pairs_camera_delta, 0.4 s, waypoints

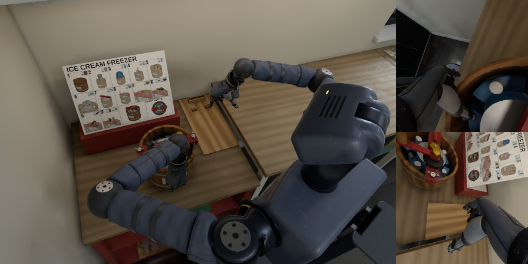R 107 -114 1097, 23 55 80, -95 -6 32, 68, tips 15 -10 124, 15 102 125, 6 44 74, -10 40 66, -21 39 60. L -93 186 1046, 7 25 97, 20 -95 23, 69, tips 15 10 123, 15 -104 124, 6 -44 74, -9 -40 66, -21 -39 60. Base. Camera 1063, 6 -62 -78

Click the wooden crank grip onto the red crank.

R: position x=+0 y=+0 z=+0 grip=+1 thumb thumb_x=-1 thumb_y=+1 thumb_z=+0 index index_x=+0 index_y=+1 index_z=+0 middle middle_x=+0 middle_y=+1 middle_z=+1 ring ring_x=+0 ring_y=+0 ring_z=-1 little little_x=+0 little_y=+0 little_z=+0 | L: position x=+4 y=+7 z=+1 rotation rx=-0.8 ry=-0.2 rz=+0.4 grip=-4 thumb thumb_x=-2 thumb_y=-5 thumb_z=+1 index index_x=+0 index_y=+1 index_z=+1 middle middle_x=+0 middle_y=+0 middle_z=+1 ring ring_x=+0 ring_y=+0 ring_z=+0 little little_x=+0 little_y=+0 little_z=+0 | base forward=+0 left=+0 turn_left=+0.0
